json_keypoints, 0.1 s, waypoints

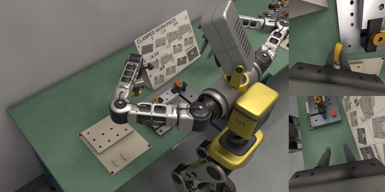R 351 -259 151, 4 50 -86, 100 -8 0, 41. L 446 176 101, 1 1 -100, -91 42 0, 17. Base. Camera -303 875 1185, 48 -48 -74, -71 -71 1
{"right": {"points": [346.3, -319.1, 254.4, 320.5, -256.6, 150.7, 381.2, -261.3, 150.6]}, "left": {"points": [445.5, 175.4, 221.3, 429.6, 183.9, 101.2, 463.0, 168.3, 101.4]}, "base": [0.0, 0.0, 0.000]}

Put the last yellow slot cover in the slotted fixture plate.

{"right": {"points": [345.5, -319.1, 253.8, 320.6, -256.3, 150.1, 381.2, -261.6, 150.1]}, "left": {"points": [396.9, 121.8, 242.1, 389.5, 129.3, 122.2, 403.8, 115.2, 122.1]}, "base": [0.5, 0.4, 0.000]}
